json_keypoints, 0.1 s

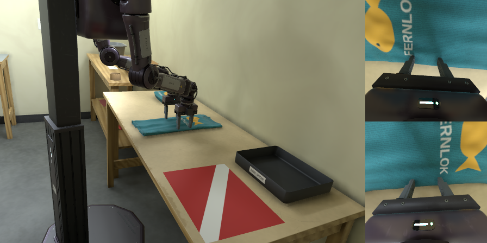R 458 -87 826, 1 4 -100, 98 -18 0, 60. L 487 64 825, -1 -4 -100, -98 19 0, 60. Base. Camera -384 -1078 1346, 60 72 -36, 79 -61 9
{"right": {"points": [456.9, -91.4, 945.7, 419.0, -79.7, 825.6, 497.5, -94.2, 826.0]}, "left": {"points": [487.7, 68.8, 945.2, 447.6, 71.4, 825.3, 525.8, 56.6, 825.2]}, "base": [0.0, 0.0, 0.000]}

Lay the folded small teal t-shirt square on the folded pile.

{"right": {"points": [457.1, -90.8, 943.9, 419.2, -79.1, 823.8, 497.7, -93.6, 824.2]}, "left": {"points": [488.2, 67.9, 943.3, 448.1, 70.4, 823.4, 526.3, 55.7, 823.4]}, "base": [0.1, -0.1, 0.000]}
